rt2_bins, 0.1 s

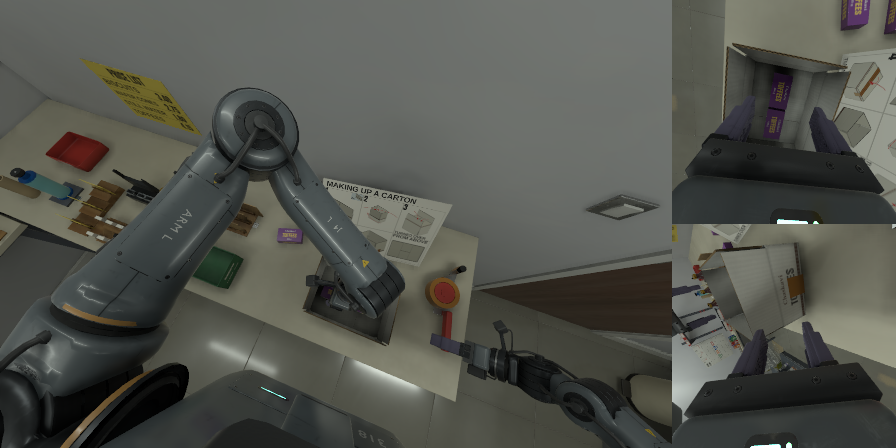R 236 -280 195, 0 76 -65, -1 -65 -76, 50. L 270 39 236, 0 23 -97, 100 1 0, 77. Base. Camera 213 19 900, 34 12 -93, 34 -94 0

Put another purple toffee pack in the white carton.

0 128 128 128 128 128 128 119 129 150 128 131 128 131 46 128 128 128
